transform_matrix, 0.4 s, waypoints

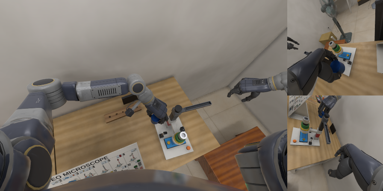R 402 -462 300, 0 1 -100, 36 93 1, 34, tips 15 13 124, 15 80 125, 6 43 74, -10 40 66, -21 39 60. L 317 -61 240, 1 2 -100, 46 89 2, 38, tips 15 -19 124, 24 -72 125, 6 -73 125, -10 -42 56, -22 -42 51. Base. Head 0 60. Camera 100 -2 854, 49 0 -87, 0 -100 0
right matrix: -0.931 0.364 0.001 0.402 0.364 0.931 0.005 -0.462 0.001 0.005 -1.000 0.300; gripper: 0.034; thumb: 0.015 0.013 0.124; index: 0.015 0.080 0.125; middle: 0.006 0.043 0.074; ring: -0.010 0.040 0.066; little: -0.021 0.039 0.060
left matrix: -0.888 0.460 0.014 0.317 0.461 0.888 0.015 -0.061 -0.005 0.020 -1.000 0.240; gripper: 0.038; thumb: 0.015 -0.019 0.124; index: 0.024 -0.072 0.125; middle: 0.006 -0.073 0.125; ring: -0.010 -0.042 0.056; little: -0.022 -0.042 0.051
base: 0.000 0.000 0.000
head: 0.000 1.052

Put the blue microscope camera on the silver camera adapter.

right ring: -0.010 0.041 0.066
left matrix: -0.627 0.778 0.030 0.256 0.779 0.627 0.013 -0.150 -0.009 0.031 -0.999 0.289; gripper: 0.023; thumb: 0.017 -0.048 0.116; index: 0.022 -0.056 0.121; middle: 0.006 -0.059 0.121; ring: -0.011 -0.042 0.056; little: -0.021 -0.042 0.051
head: 0.002 1.051
